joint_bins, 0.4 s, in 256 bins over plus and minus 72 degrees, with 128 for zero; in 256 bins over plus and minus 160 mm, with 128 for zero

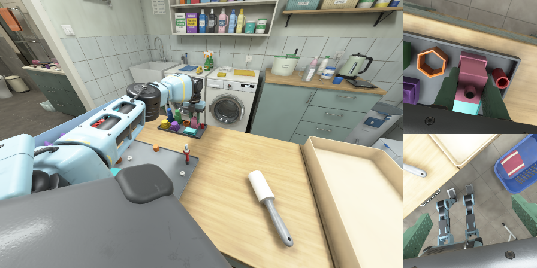R joints 144 42 -73 109 -58 114 -103, 388 -191 343, 0 0 -100, 0 -100 0, 110. L joints 120 47 -107 34 104 -83 13, 602 579 48, 0 0 -100, 45 -89 0, 29. Torso joints 396. Base. Head 47 38. Camera 177 63 472, 53 58 -62, 73 -68 0

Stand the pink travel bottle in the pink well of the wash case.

128 128 128 128 128 128 128 255 127 128 128 128 128 129 128 103 128 128 128 128 128 128
